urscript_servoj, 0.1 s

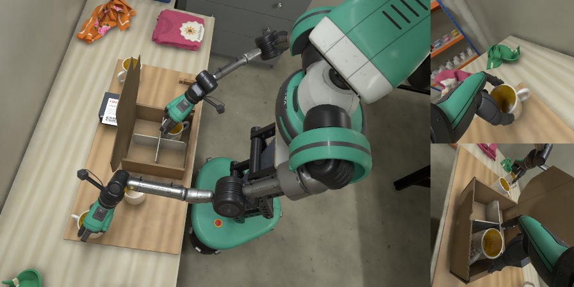R joints 17 34 -47 112 26 -59 -9, 409 -55 140, 21 -14 -97, 54 84 -1, 95, tips 15 -9 124, 23 100 126, 7 102 126, -10 41 61, -21 39 56. L joints 37 11 -13 50 -20 -68 93, 618 352 103, 25 -5 -97, -22 -97 -1, 75, tips 15 -5 124, 23 -96 127, 6 -92 125, -10 -40 65, -21 -39 59. Torso joints 430. Base. Camera 394 569 1242, -12 -45 -88, -98 -11 19
servoj([0.2959, 0.5973, -0.8173, 1.9598, 0.4605, -1.0256, -0.1568]) # right
rq_move(3) # right
set_thumb([0.015, -0.009, 0.124]) # right
set_index([0.023, 0.100, 0.126]) # right
set_middle([0.007, 0.102, 0.126]) # right
set_ring([-0.010, 0.041, 0.061]) # right
set_little([-0.021, 0.039, 0.056]) # right
servoj([0.6509, 0.1930, -0.2291, 0.8705, -0.3559, -1.1937, 1.6305]) # left
rq_move(57) # left
set_thumb([0.015, -0.005, 0.124]) # left
set_index([0.023, -0.096, 0.127]) # left
set_middle([0.006, -0.092, 0.125]) # left
set_ring([-0.010, -0.040, 0.065]) # left
set_little([-0.021, -0.039, 0.059]) # left
set_torso([0.430])
set_base([0.000, 0.000, 0.0000])

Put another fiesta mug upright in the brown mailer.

servoj([0.3360, 0.6640, -0.7833, 1.9638, 0.5705, -1.0157, -0.2341]) # right
rq_move(4) # right
set_index([0.024, 0.102, 0.125]) # right
set_ring([-0.010, 0.040, 0.064]) # right
set_little([-0.021, 0.039, 0.059]) # right
servoj([0.6526, 0.1930, -0.2290, 0.8666, -0.3564, -1.1920, 1.6308]) # left
rq_move(101) # left
set_thumb([0.018, -0.053, 0.114]) # left
set_index([0.022, -0.078, 0.129]) # left
set_middle([0.006, -0.068, 0.121]) # left
set_ring([-0.010, -0.040, 0.062]) # left
set_little([-0.021, -0.039, 0.056]) # left
set_base([0.000, 0.000, 0.0001])
